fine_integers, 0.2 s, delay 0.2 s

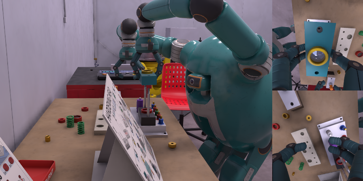R 374 -215 175, 0 0 -100, -81 58 0, 47, tips 0 -33 130, 12 32 131, -12 31 131. L 382 -11 227, -3 1 -100, 94 -34 -4, 49, tips 0 34 145, 12 -32 147, -12 -32 146. Base. Camera 876 960 414, -41 -89 -22, -91 41 1
37415,-21541,17465,14378,-27881,46,4721,0,-3292,12993,1151,3162,13096,-1152,3116,13084,38231,-1133,22693,-25429,-17920,315,4900,0,3433,14516,1152,-3173,14663,-1151,-3180,14602,0,0,0

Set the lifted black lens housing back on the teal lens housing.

37029,-30965,14945,16159,-26814,-41,4744,0,-3295,12996,1152,3174,13090,-1151,3194,13076,38145,-1332,22851,-25465,-17928,344,3435,0,-708,12896,1151,128,13439,-1151,74,13332,0,18,0
